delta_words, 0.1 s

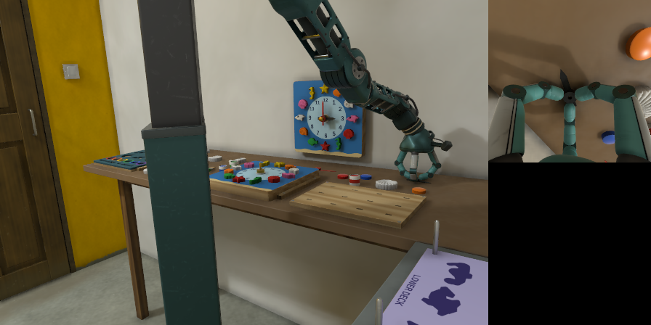R 503 324 1037, 0 100 0, -100 0 3, 21, tips 0 -19 136, 16 9 135, -16 9 135. Base. Camera 325, -1 22 97, 100 6 0

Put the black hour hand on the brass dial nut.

R right 0 close 6t500504501i497498502m503498502 B500500500
